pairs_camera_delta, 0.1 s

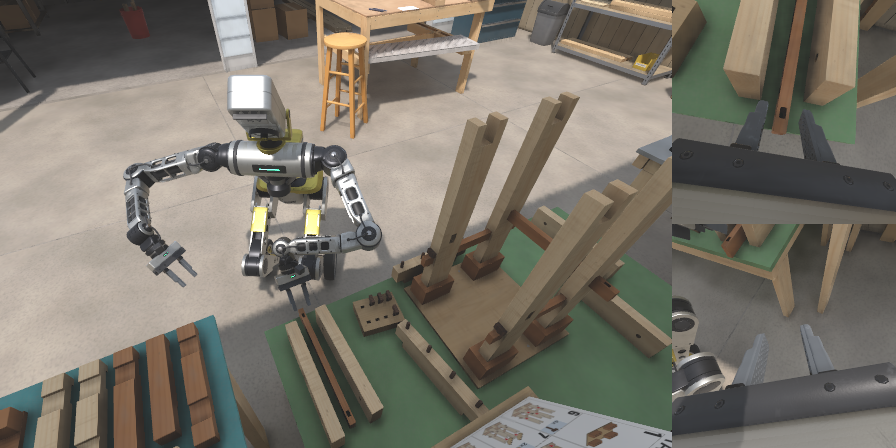R -500 184 1121, 64 74 22, -48 61 -63, 39. L -118 275 1134, 29 95 10, -90 31 -30, 38. Base. Camera 1077, -1 -71 -71

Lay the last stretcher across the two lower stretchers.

R: position x=+0 y=+0 z=+0 | L: position x=-2 y=+4 z=+5 rotation rx=-0.5 ry=+0.0 rz=-0.5 | base forward=+0 left=+0 turn_left=+0.0
